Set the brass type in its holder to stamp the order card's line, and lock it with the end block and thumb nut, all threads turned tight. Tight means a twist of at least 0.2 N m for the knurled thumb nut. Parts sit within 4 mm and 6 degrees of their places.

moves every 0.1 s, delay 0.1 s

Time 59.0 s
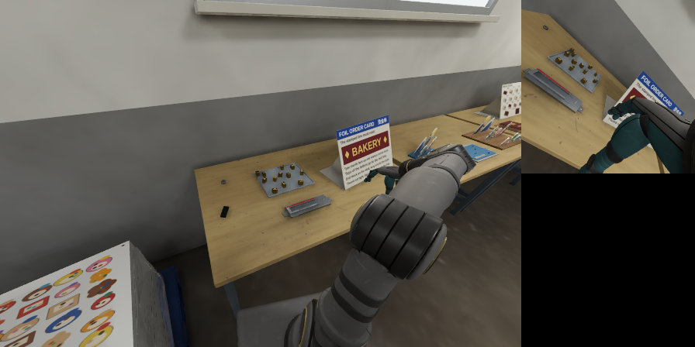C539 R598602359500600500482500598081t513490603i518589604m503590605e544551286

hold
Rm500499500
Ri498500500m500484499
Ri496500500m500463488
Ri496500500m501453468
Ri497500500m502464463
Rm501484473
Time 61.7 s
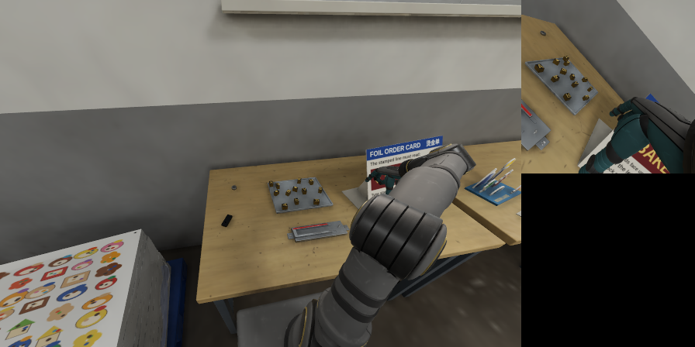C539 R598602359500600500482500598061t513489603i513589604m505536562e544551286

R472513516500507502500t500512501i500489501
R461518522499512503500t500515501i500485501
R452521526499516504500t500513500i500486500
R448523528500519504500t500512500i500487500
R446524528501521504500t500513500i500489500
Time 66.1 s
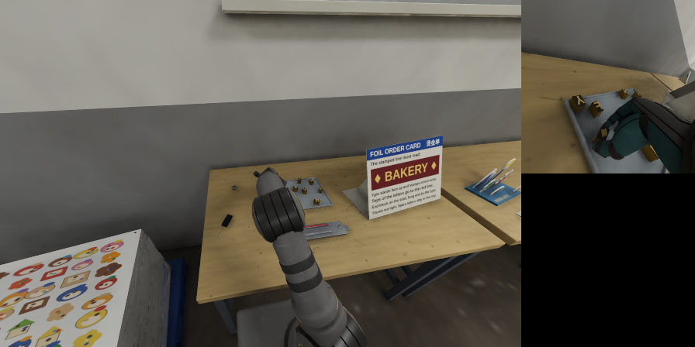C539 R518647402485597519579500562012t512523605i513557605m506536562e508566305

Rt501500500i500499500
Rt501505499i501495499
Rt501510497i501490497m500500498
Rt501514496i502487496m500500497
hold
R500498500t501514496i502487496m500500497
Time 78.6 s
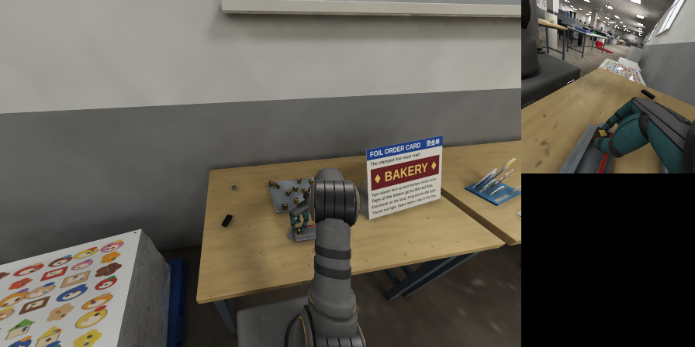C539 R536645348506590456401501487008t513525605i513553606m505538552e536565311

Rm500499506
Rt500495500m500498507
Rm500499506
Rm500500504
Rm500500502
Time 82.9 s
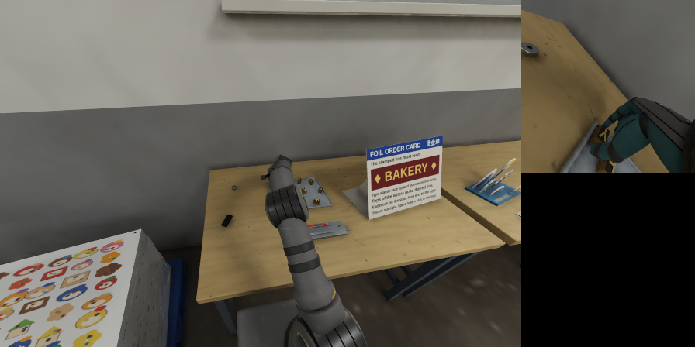C539 R512647418501600500479500598020t513516605i513562606m505536562e514577319

Rt500503500i500496500
Rt500506500i500493500
hold
Rt500505500i500493500
Rt500505500i500493500
Rt500503499i500495498
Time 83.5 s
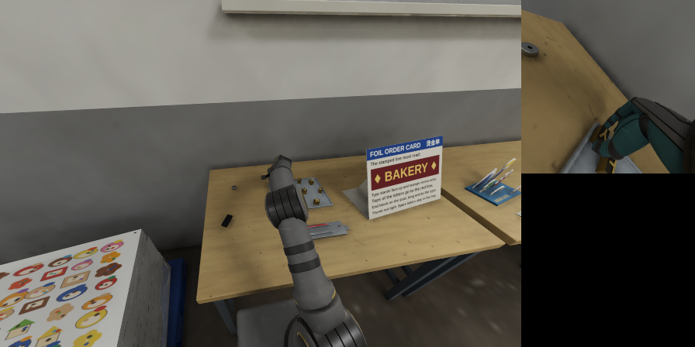C539 R512647418501600500478500598013t513521605i513556606m505536562e514577319

Rt500508498i501491497m500500498
Rt501513496i502487495m500500497
R501499500t501515496i502487496
R501494500t501515496i502486496m500500497
R501488499500501500500m500500497
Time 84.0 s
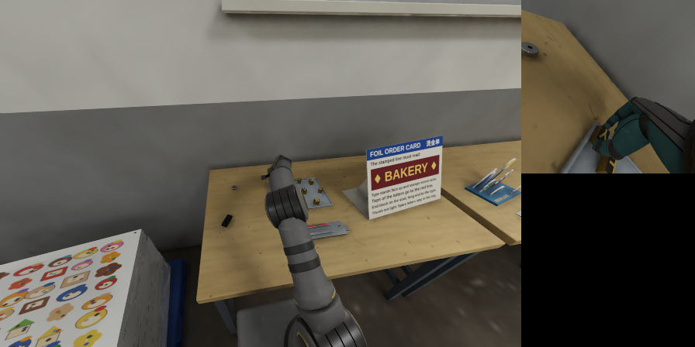C539 R512648418501600500478500598010t513522604i513554605m505536560e514577319

R501476497500506500500
R503468492500513500500m500500497
R508468481499525500500
R513476469498536500500
R516486463498543501500m500500498
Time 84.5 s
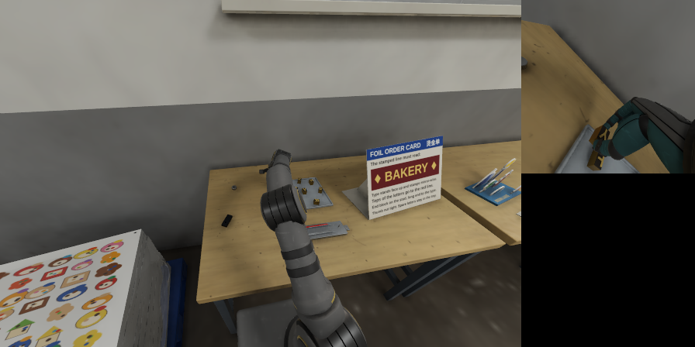C539 R513638416501600500492500600010t512522605i513554606m505537556e511573314

R516493462498545501500e457503470
R516497465498545501500
R514498467498545500500m500501499
R514498468499546500500
R514499469499546500500
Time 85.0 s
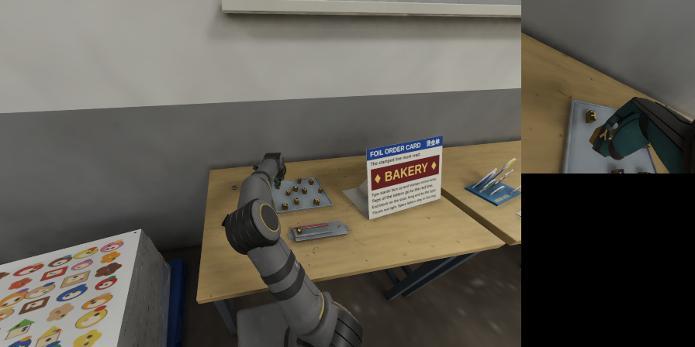C539 R519635401498600497549504587010t512522605i513554606m505537554e494573302

R514500470498545501500
R513500470498545502500
R513500470498545502500
R513500470499545502500e493518508
R513501470499545502500
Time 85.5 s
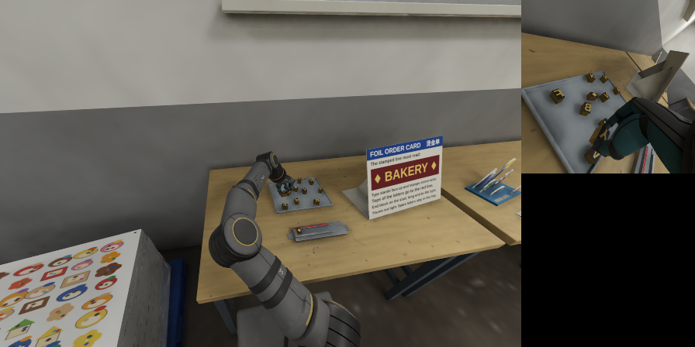C539 R525634388494600499593506536011t512522605i513554606m505537553e486581300

R513501470499546502500
R513500470499546502500
R513500469499545502500
R514500468500545502500
R514501467500545502500
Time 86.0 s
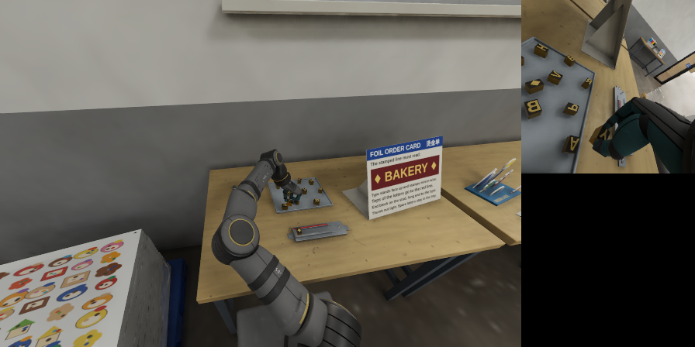C539 R531634373492600505592509462011t512522604i513554606m505537553e486586304

R515500465501546502500e504503507
R516501463501545503500e503502504
R517502460501544502500
R516505460501541502500e502495499
R514510466500532501500e503490497
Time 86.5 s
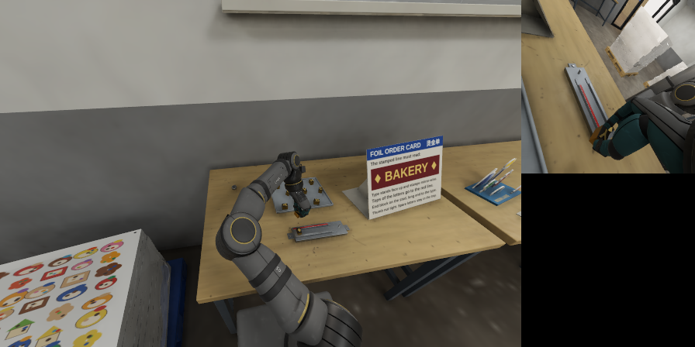C539 R536634360494599512553513416011t512522604i513554606m505537553e487586305

R510515475500522501500e503492498
R506516486
R503513494500505500500
R501508499
hold
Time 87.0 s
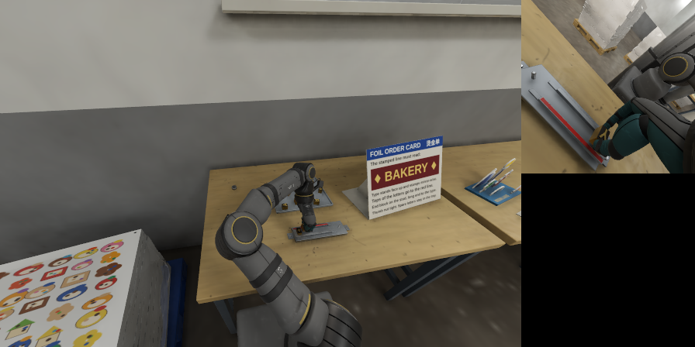C539 R541640348498599514517514403011t512522604i513554606m505537553e487584304

hold
hold
hold
R501500500
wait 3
R499501500
R499503499499501500500
R499504499
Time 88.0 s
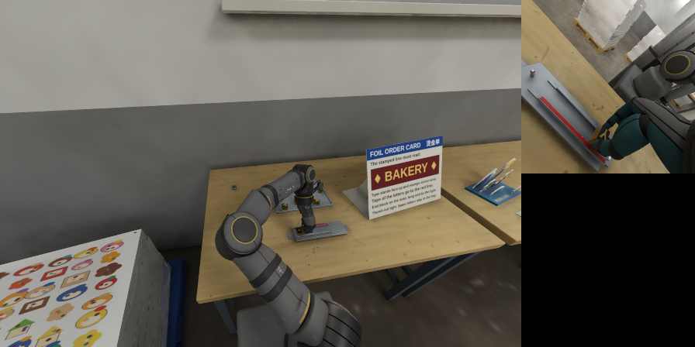C539 R541641348498599514516514402011t512522604i513554606m505537553e487585305

R500504499
R500503499
R501503498499500500500
R501503500495500499500
R500504502491500499500
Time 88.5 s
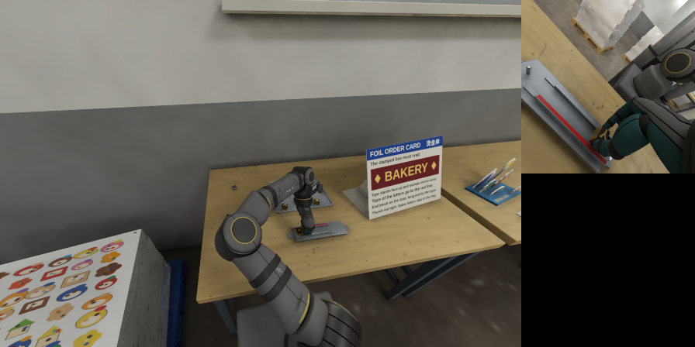C539 R541643347498599513515513402011t512522605i513554606m505537553e487585305

R499505503489500498500
R499505503490500499500e508504511
R499503502494500499500e507498506
R499501501
hold
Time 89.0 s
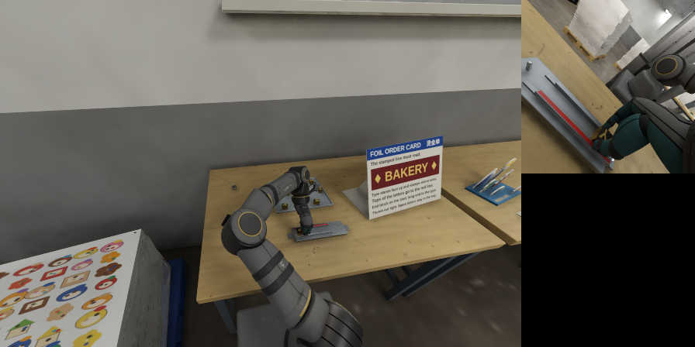C539 R540645348501600500515500401011t512522605i513554606m505537553e489588309

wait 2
Rt501508498i501493498
R500500500t499500500i500499500
Rt500499500i500501500
Rt500498500i500502500
Rt500498500i500502500
Rt500498500i500503500
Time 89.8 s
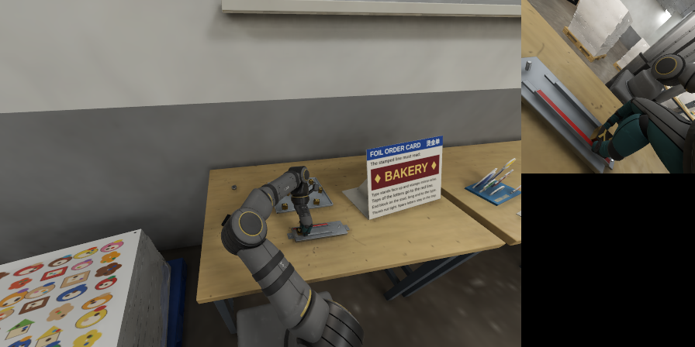C539 R540645348501600500515500401014t513520605i513555606m505537553e490587309

Rt500495500i500507500m500500502
Rt500497500m500499506
Rt500499500i500504500m500498506
Rm500499506
Rm500500504
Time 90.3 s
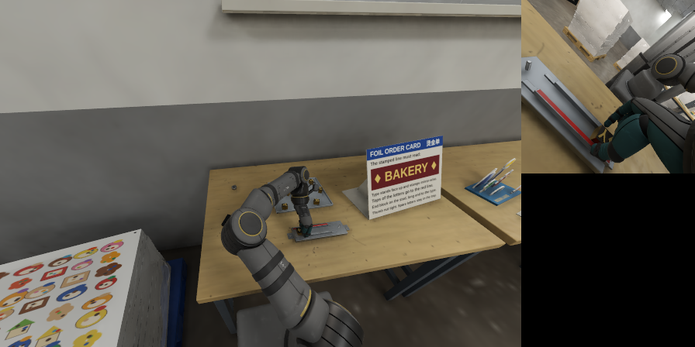C539 R540645348501600500515500401020t512516605i513562606m505536559e490587309

hold
hold
hold
R501495501
R501488501
R505481508500493500500
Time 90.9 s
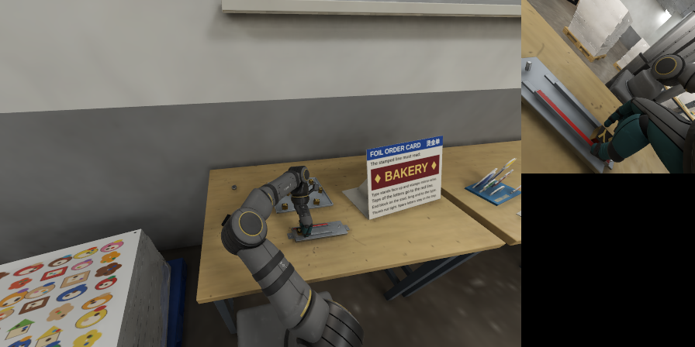C539 R540644348501600500515500401020t512517605i513562606m505536562e490587309

R513479522500481499500
R520483535501470497500
R523490541501463496500
R523496541502460496500
R523499539502458497500
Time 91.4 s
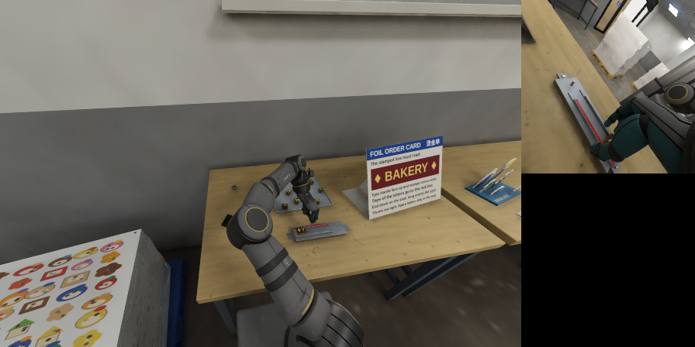C539 R547638359503600501549500413020t512517605i513562606m505536562e493585311

R523500538503458497500
R522500538504458498500
R522501539504459498500
R523501539504461498500
R522504537504466498500
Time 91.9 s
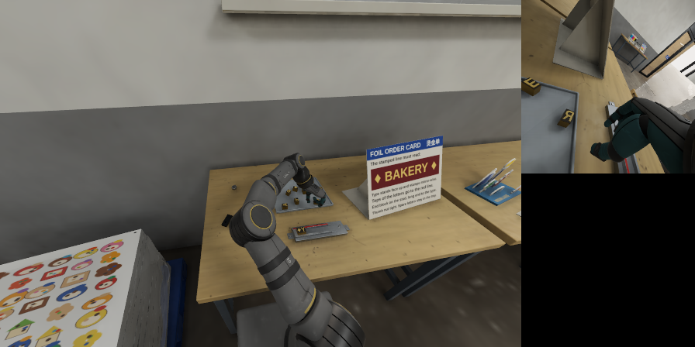C539 R556638377503600507591500458020t512517605i513562606m505536562e495584312

R519507531504474499500
R513510523503483499500
R508511513502490500500
R504509506
R502506502
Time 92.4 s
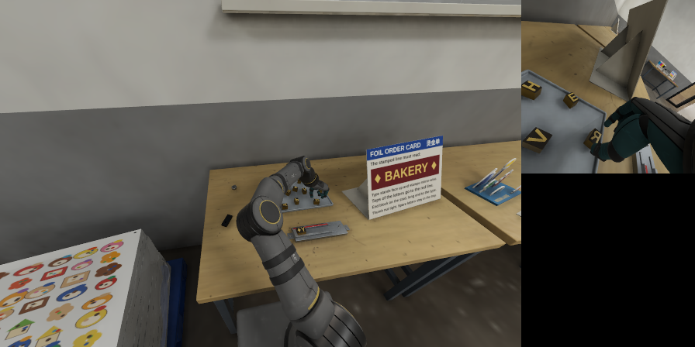C539 R563641388501599511599500489020t512517605i513562606m505536562e499582314

hold
hold
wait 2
R501502500
R502504499500501500500
R502507499
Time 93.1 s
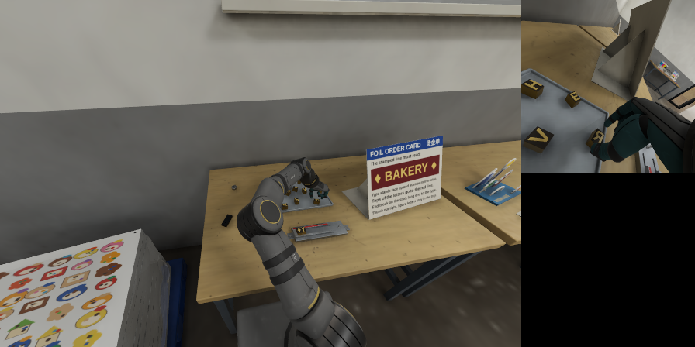C539 R563642388501599512599500490020t512517605i513562606m505536562e499583314

R502509499
R501510500
R501510500
R501507500
R501504500
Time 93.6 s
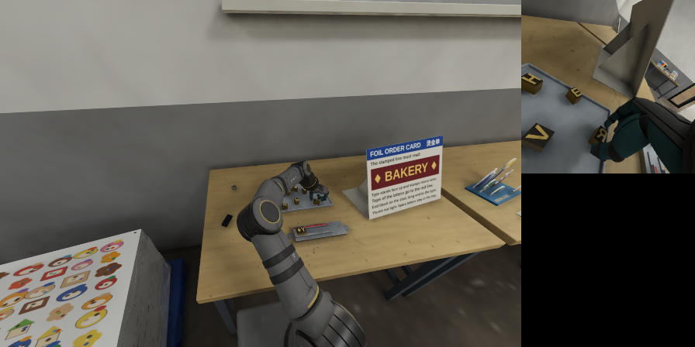C539 R563646388501599512599500489020t512517605i513562606m505536562e499584315

hold
hold
hold
R500500500t500506500i500493500
hold
Rt500506500i500492500
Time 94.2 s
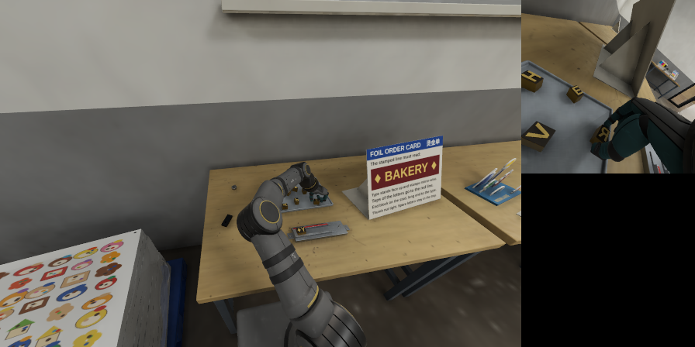C539 R563647388501599512599500489016t513519605i513559606m505536562e499585315

Rt500505500i500492500
Rt500502499i500495499
Rt501507498i502491497m500500499
Rt501513496i502487495m500500497
Rt501515495i502486495
